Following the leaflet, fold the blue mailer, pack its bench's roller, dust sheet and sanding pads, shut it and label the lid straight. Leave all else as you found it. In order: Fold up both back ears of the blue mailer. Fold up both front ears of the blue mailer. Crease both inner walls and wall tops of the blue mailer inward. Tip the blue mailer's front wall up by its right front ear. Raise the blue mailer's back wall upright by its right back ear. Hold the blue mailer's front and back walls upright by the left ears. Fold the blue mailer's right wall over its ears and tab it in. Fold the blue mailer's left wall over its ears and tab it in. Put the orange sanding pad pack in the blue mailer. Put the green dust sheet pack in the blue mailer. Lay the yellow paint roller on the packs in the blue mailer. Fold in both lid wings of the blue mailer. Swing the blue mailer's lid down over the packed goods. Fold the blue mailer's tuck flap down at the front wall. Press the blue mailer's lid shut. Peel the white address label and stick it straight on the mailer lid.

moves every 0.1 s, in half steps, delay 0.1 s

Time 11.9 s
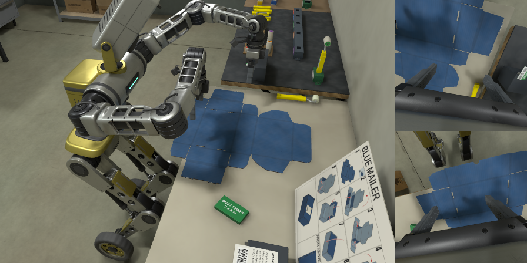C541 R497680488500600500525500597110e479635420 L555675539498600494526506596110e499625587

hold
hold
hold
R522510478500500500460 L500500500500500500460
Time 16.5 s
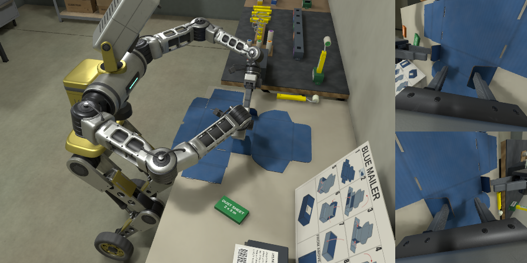C541 R540698481516577562520436574060e473666406 L548698512484577439521563574060e502647591

R505544519 L495544481e506510490
R503540506e500512504 L497538494
R500530500 L498528499
R499514497498500499500
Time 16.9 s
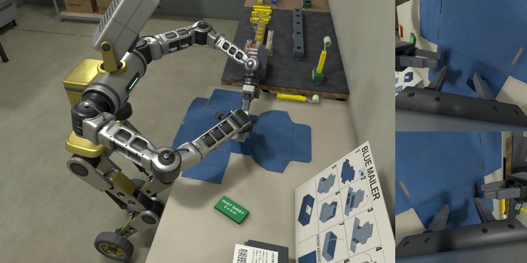C541 R541707486516577562520436574060e475669409 L547707507483577438520564574060e504649588

R497498498495500502500 L501498503504500497500
R483472493489500503500 L489474515511500497500
R464450487484500505500 L475452532518500496500
R438458472475500507500 L462458556525500493500
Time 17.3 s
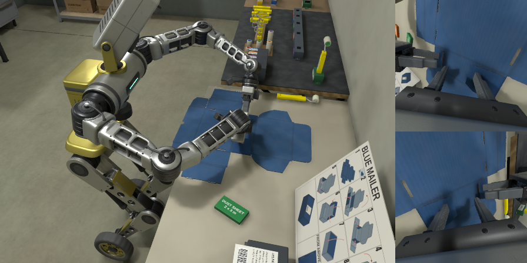C541 R540706486516579559520439577060e475667409 L546706508484579441521561577060e504648589

R420480459472500509500 L452480577527500492500
R412498453470500508500 L448498585529500493500
R408508451470500508500 L447508587529500493500e453482551
R407516453472500509500 L445514586529500493500
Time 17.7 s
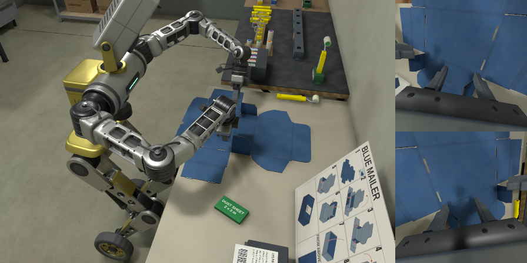C541 R524700478511590542523457587060e470658400 L536701523489590458524543587060e495641600

R406516459473500508500 L441516584529500493500
R407518469475500507500 L436518574526500494500
R406520479477500508500 L432520565524500495500
R409524490480500507500 L428522556521502496500
